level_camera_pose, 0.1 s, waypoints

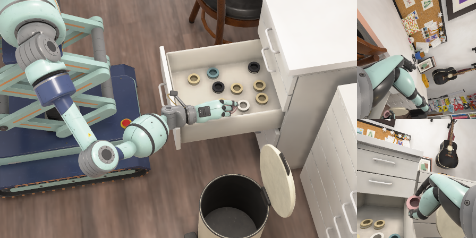R 153 1614 981, 67 63 39, 73 -66 -19, 27, tips 15 17 124, 16 73 125, 6 45 63, -10 43 56. L 17 1200 1331, 43 -16 -89, -89 -24 -39, 96, tips 15 12 123, 21 -106 124, 4 -106 125, -13 -107 122. Camera 1812, -1 87 50, 100 1 0
R538903495567563539573434481027t500500500i500500500m500500500r500500500 L504800583543484411411476461096t500500500i500500500m500500500r500500500

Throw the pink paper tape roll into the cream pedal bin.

R538907469575563520565425494013t501516497i501485497
